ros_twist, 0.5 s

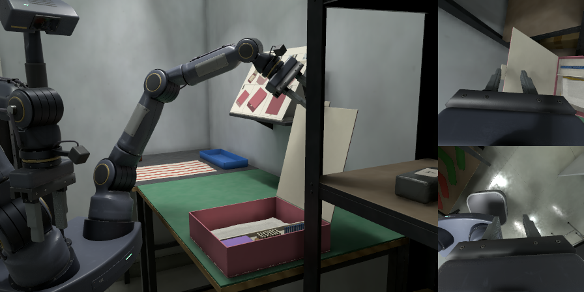R 256 -320 995, 0 0 -100, 0 -100 0, 51. L 691 238 1196, 78 2 -62, -51 -55 -66, 42. Base. Camera 755 -854 1262, -29 94 -18, 96 29 -3

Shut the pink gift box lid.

right_twist: {linear: {x: 0.000, y: 0.000, z: 0.000}, angular: {x: 0.00, y: 0.00, z: 0.00}}
right_gripper: {position: 0.051}
left_twist: {linear: {x: 0.051, y: 0.029, z: 0.000}, angular: {x: 0.06, y: -0.01, z: -0.13}}
left_gripper: {position: 0.042}
cmd_vel: {linear: {x: 0.000, y: 0.000}, angular: {z: 0.000}}
